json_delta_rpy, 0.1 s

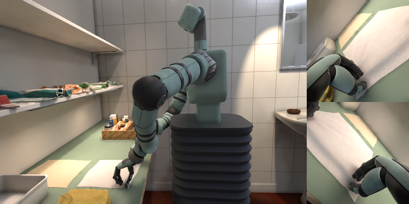R 332 99 12, 2 0 -100, 100 4 2, 11, tips 13 29 103, 18 51 105, 4 55 105. L 340 288 12, 2 0 -100, -100 -3 -2, 13, tips 13 -28 103, 17 -54 105, 4 -55 104. Base. Camera 107 988 438, 14 -98 -14, -99 -14 -4

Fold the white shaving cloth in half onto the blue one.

{"right": {"grip": 0.00, "thumb": {"thumb_x": 0.0, "thumb_y": 5.4, "thumb_z": -1.5}, "index": {"index_x": -0.9, "index_y": -3.7, "index_z": -0.6}, "middle": {"middle_x": 0.0, "middle_y": -2.6, "middle_z": -0.3}}, "left": {"position": {"x": -0.2, "y": 0.0, "z": 1.0}, "grip": 0.00, "thumb": {"thumb_x": 1.0, "thumb_y": -7.1, "thumb_z": -5.1}, "index": {"index_x": -1.0, "index_y": 5.6, "index_z": -3.2}, "middle": {"middle_x": 0.0, "middle_y": 3.3, "middle_z": -1.1}}}
